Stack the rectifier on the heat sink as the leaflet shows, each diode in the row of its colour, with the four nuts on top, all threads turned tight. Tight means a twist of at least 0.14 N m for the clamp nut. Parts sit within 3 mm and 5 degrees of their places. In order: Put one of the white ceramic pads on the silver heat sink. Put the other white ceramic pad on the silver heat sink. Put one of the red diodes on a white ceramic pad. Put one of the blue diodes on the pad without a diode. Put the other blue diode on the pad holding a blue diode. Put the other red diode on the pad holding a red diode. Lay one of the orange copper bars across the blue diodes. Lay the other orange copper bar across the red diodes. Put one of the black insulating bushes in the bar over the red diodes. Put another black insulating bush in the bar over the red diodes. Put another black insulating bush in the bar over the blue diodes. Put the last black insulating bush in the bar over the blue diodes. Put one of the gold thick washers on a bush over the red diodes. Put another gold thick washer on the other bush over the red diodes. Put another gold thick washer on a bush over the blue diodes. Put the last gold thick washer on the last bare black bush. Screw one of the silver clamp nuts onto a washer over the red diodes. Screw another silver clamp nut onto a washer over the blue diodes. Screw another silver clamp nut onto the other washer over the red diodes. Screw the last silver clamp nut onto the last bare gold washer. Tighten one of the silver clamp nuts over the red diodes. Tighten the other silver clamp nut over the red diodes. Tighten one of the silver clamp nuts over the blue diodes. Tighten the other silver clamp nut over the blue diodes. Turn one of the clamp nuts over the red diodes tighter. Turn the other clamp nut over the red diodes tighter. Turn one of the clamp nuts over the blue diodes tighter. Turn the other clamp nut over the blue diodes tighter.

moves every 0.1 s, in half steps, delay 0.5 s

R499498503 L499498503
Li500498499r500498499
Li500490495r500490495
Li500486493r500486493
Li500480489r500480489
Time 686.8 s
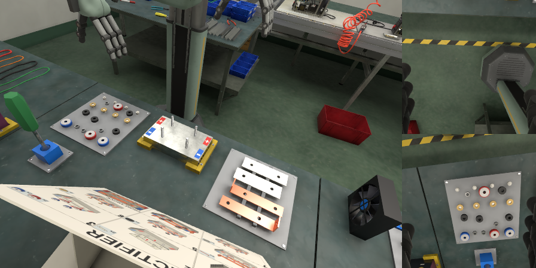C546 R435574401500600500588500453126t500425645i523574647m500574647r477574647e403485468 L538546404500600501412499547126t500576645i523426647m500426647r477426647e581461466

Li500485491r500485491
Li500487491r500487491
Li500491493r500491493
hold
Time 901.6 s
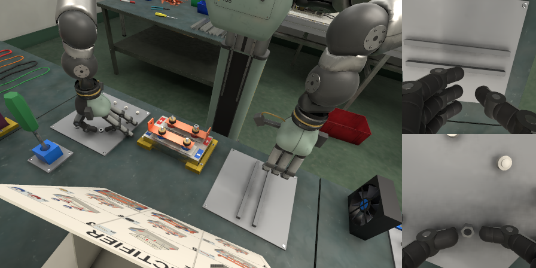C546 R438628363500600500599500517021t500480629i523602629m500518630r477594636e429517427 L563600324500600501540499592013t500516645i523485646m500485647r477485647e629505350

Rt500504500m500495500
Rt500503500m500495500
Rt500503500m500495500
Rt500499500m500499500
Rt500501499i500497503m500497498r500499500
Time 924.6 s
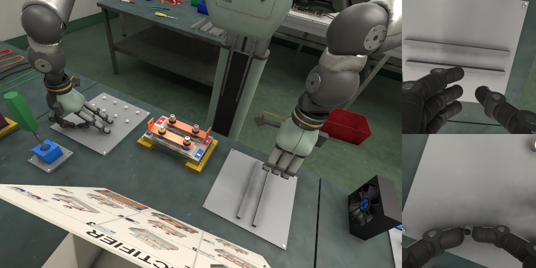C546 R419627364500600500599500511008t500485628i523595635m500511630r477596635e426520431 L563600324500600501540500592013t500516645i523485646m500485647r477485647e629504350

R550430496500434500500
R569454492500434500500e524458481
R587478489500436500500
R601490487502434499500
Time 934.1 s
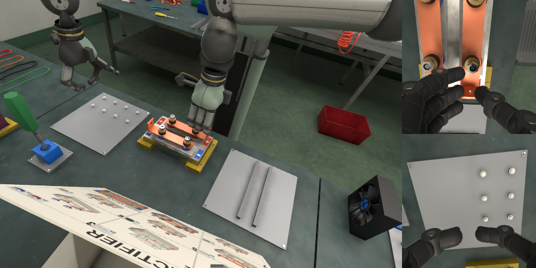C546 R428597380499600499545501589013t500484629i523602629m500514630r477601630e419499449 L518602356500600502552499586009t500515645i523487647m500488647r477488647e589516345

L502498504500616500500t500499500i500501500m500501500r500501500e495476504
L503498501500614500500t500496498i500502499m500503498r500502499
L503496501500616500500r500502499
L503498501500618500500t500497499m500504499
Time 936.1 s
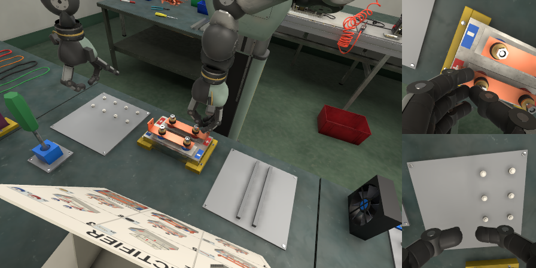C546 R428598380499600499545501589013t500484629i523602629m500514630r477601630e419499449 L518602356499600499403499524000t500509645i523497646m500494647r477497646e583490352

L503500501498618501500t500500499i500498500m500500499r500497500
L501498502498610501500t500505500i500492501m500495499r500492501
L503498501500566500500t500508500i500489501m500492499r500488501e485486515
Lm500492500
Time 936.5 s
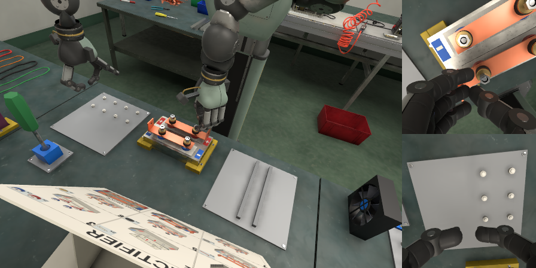C546 R428598380499600499545501589013t500484629i523602629m500514630r477601630e419499449 L518602356499600500448499585000t500509645i523497646m500494647r477497646e581485356

hold
L503498501500500500500
hold
L503498501500492500500
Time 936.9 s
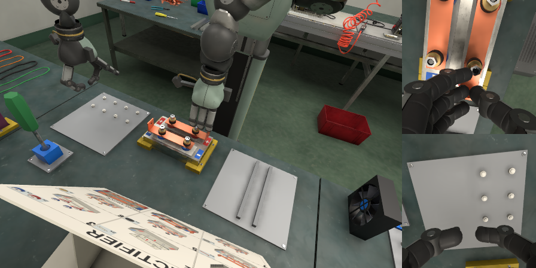C546 R428598380499600499545501589013t500484629i523602629m500514630r477601630e419499449 L518602356500600501537499593001t500511645i523493646m500492646r477493646e577479360

L503494501501450502500
L503488501501406502500
L504488500500388500500e528534468
L504490500500384500500e524540470
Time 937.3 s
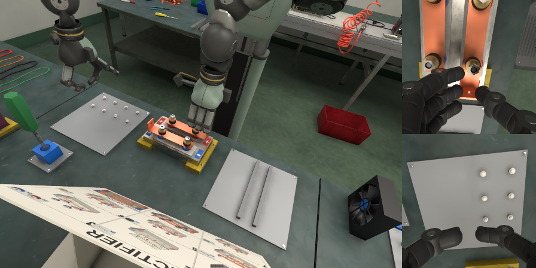C546 R428598380499600499545501589013t500484629i523602629m500514630r477601630e419499449 L518602356500600502541499591013t500516645i523486647m500485647r477485647e576478361

L504492500500382500500
L503496503500384500500
L502498504500382500500
L503500503502384499500
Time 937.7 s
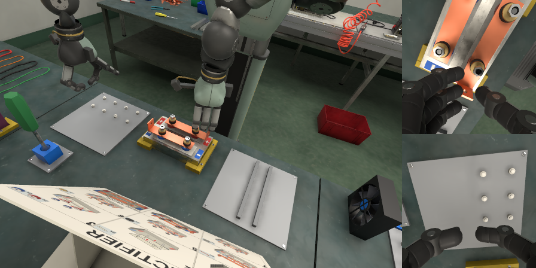C546 R428598380499600499545501589013t500484629i523602629m500514630r477601630e419499449 L518600356499600501494499600014t500517645i523485647m500485647r477485647e579480359

L503500503502382499500e502524488
L501498502500382500500
L501498502500382500500
L503500503500382500500e501524491
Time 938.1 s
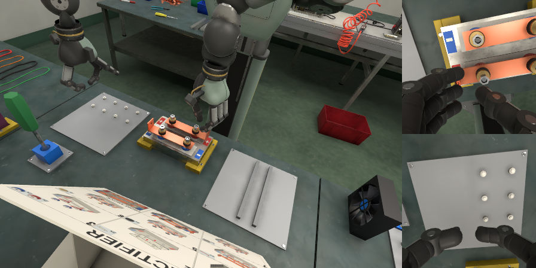C546 R428598380499600499545501589013t500484629i523602629m500514630r477601630e419499449 L518599356499600500418499557014t500517645i523485647m500485647r477485647e584488354

L503500501500382500500e497512497
L501498502500382500500
L501498502500380500500
L503498501500382500500e499518494
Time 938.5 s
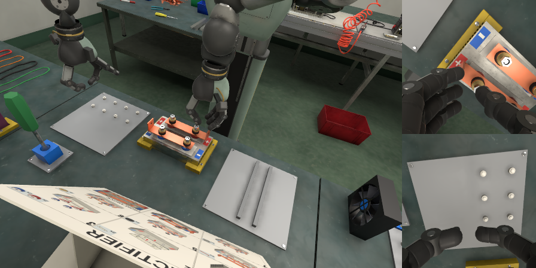C546 R428598380499600499545501589013t500484629i523602629m500514630r477601630e419499449 L518599357499600499401499483014t500517645i523485647m500485647r477485647e585493351

L503500501500382500500e495508498
L501498502500384500500e490500502
L501498502500382500500e494496502
L503498501500384500500e500500500
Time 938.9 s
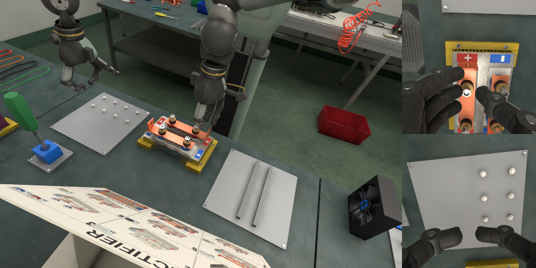C546 R428598380499600499545501589013t500484629i523602629m500514630r477601630e419499449 L518599357501600499462499408014t500517645i523485647m500485647r477485647e586497349

L502498499501382502500e500500500
L502500499501382502500
L502498499500380500500e499506498
L503500501502380499500e500500500
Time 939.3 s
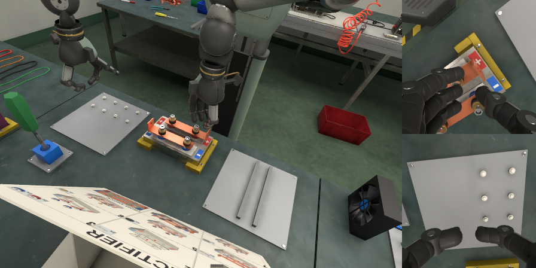C546 R428598380499600499545501589013t500484629i523602629m500514630r477601630e419499449 L518599357502600499548499413014t500517645i523485647m500485647r477485647e585499349

L503498501500384500500
L503500501500386500500e508522492
L504502500500416500500
L504504500500450500500
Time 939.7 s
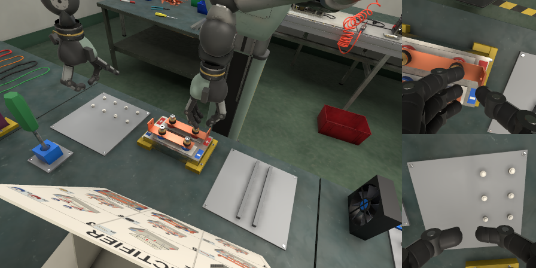C546 R428598380499600499545501589013t500484629i523602629m500514630r477601630e419499449 L518599357501600501599499484014t500517645i523485647m500485647r477485647e586500348

L503506503500464500500
L503506501500466500500
L503506501500466500500
L501506502501466502500e503536492
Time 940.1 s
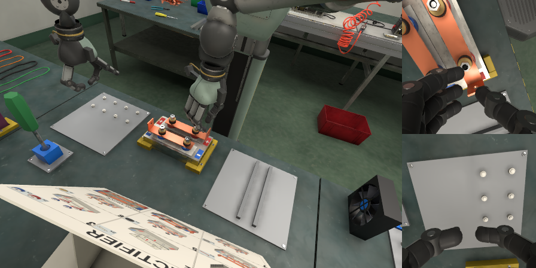C546 R428598380499600499545501589013t500484629i523602629m500514630r477601630e419499449 L518599356501600501578499563014t500517645i523485647m500485647r477485647e586502348

L503506501501470502500t500498500i500503500m500503500r500503500e509582485
L504504500500482500500t500495500i500505500m500505500r500506500e508574488
L506502499i500506500m500505500
Lt500495500i500506500m500506500r500506500
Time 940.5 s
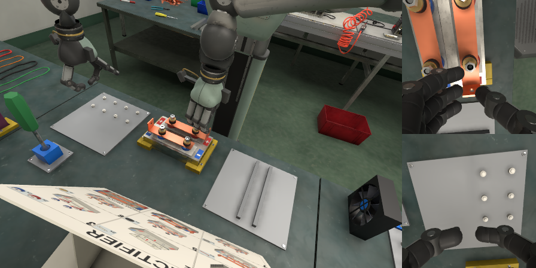C546 R428598380499600499545501589013t500484629i523602629m500514630r477601630e419499449 L518601356500600502556498583014t500517645i523485647m500485647r477485647e587505347

Lt500495500i500506500m500506500r500506500
Lt500495500i500505500m500506500r500505500
Lt500495500
L503500501500502500500t500498499i500502499m500502499r500502499
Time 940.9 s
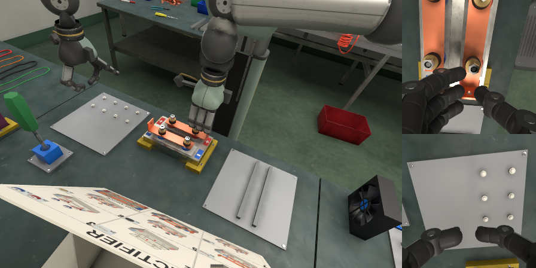C546 R428598380499600499545501589013t500484629i523602629m500514630r477601630e419499449 L518602356499600502540498591008t500514645i523488647m500488647r477488647e589517345

L503498501498506501500t500494497i500504498m500505498r500504498
L501498502498520501500t500496498i500502499m500504498r500502499e493484503
L501498502500560500500t500497499
L502498504500598500500
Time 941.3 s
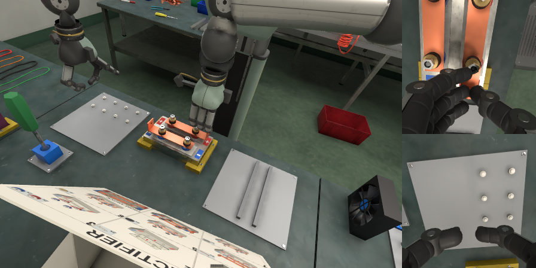C546 R428598380499600499545501589013t500484629i523602629m500514630r477601630e419499449 L518602356500600502541498591000t500509645i523495647m500494647r477495647e589517345

L503498503500616500500
L503498501500618500500e493476505
L503498501500618500500
L502498504500616500500
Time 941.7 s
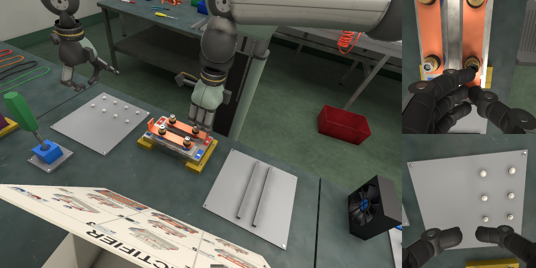C546 R428598380499600499545501589013t500484629i523602629m500514630r477601630e419499449 L518602356500600501547499588000t500508644i523498646m500494647r477497646e589516345

L501498502500614500500e489480505
L503500501500614500500
L503498501500618500500
L503500503500618500500e494476507
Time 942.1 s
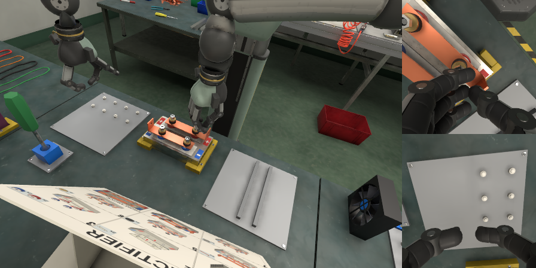C546 R428598380499600499545501589013t500484629i523602629m500514630r477601630e419499449 L518602356501600501599499515000t500508645i523498646m500494647r477497646e587511346

L503498501498618501500
L503498503500618500500
L503498503500616500500e497476508
L503498501500616500500
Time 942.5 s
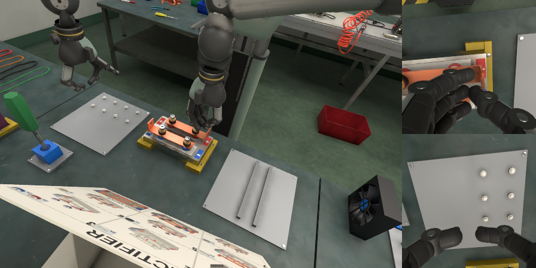C546 R428598380499600499545501589013t500484629i523602629m500514630r477601630e419499449 L518602357502600500581499442000t500508645i523498646m500494647r477497646e586506347

L503498501500616500500
L503498501500618500500e497476508
L503498501501618502500m500503499
L502498499500616500500
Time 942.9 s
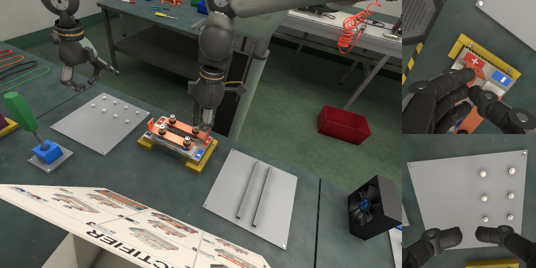C546 R428598380499600499545501589013t500484629i523602629m500514630r477601630e419499449 L518602357501600499494499400000t500508645i523498646m500494647r477497646e585501348

L504498498498618501500t500498499e492474512
L503498501499616503500
L503498501500616500500
L503498501500618500500
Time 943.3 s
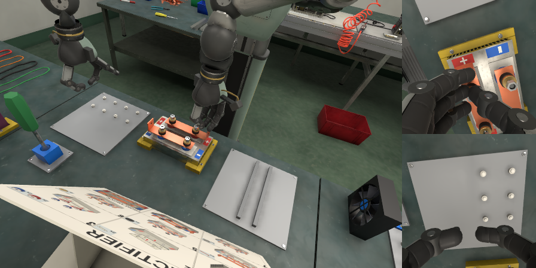C546 R428598380499600499545501589013t500484629i523602629m500514630r477601630e419499449 L518602357500600499419499441000t500508645i523498646m500494647r477497646e584496350

L500498500500616500500e486474517
L501498502498616501500
L501498502498618501500
L503498501500616500500
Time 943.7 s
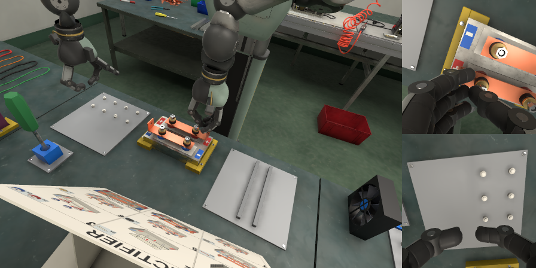C546 R428598380499600499545501589013t500484629i523602629m500514630r477601630e419499449 L518602357499600499403499526000t500508645i523498646m500494647r477497646e584490352

L502498499500616500500t500501499i500497500m500500499r500497500
L500498500500604500500t500506500i500491501m500494499r500491501e476478521
L503498501500564500500t500508500i500488501m500491499r500488501
L503498503500522500500
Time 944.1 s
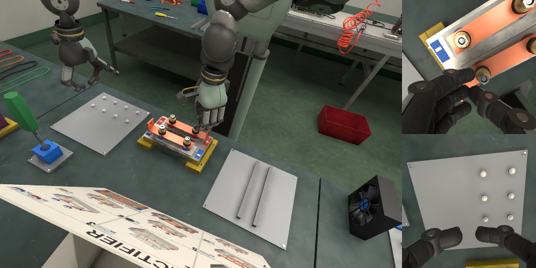C546 R428598380499600499545501589013t500484629i523602629m500514630r477601630e419499449 L518602356499600500460499591000t500508645i523498646m500494647r477497646e581484356

hold
Lm500498500
L502498499500488500500
L503494501500444500500
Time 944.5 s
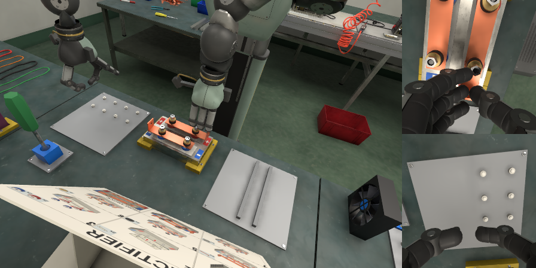C546 R428598380499600499545501589013t500484629i523602629m500514630r477601630e419499449 L518602356500600501532499595000t500510644i523495646m500492647r477495646e577479360

L503488501501402502500
L505488502501386502500e532536469
L507488501500382500500e526542469
L504494500500384500500e515532478
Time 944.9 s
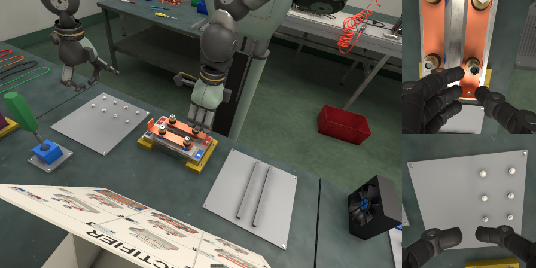C546 R428598380499600499545501589013t500484629i523602629m500514630r477601630e419499449 L518602356500600501540499592014t500516645i523485647m500485646r477485647e576478361

L503498501500382500500
L502498504502382499500
L501498502500380500500
L503500501500382500500e502524490
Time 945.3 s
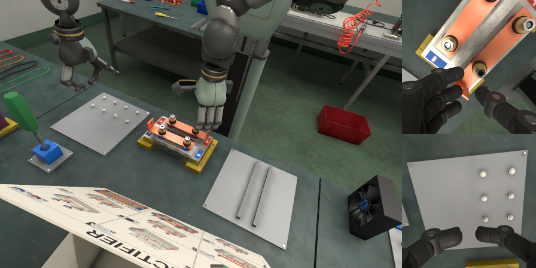C546 R428598380499600499545501589013t500484629i523602629m500514630r477601630e419499449 L518600356499600501480499598014t500516645i523485647m500485646r477485647e581483357

L503500503500384500500
L502498504500382500500
L501498502500382500500e499522492
L503498501500382500500e496514495
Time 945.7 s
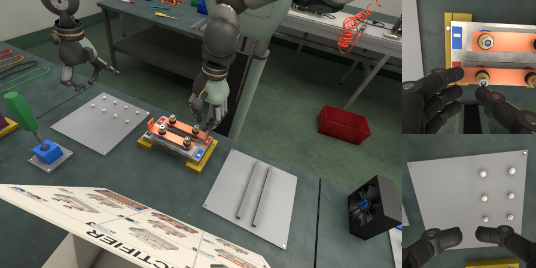C546 R428598380499600499545501589013t500484629i523602629m500514630r477601630e419499449 L518599356499600500406499535014t500516645i523485647m500485646r477485647e585489353

L503498501500382500500
L501500502500384500500e501518493
L501500502501382502500
L503498501500384500500e497512497
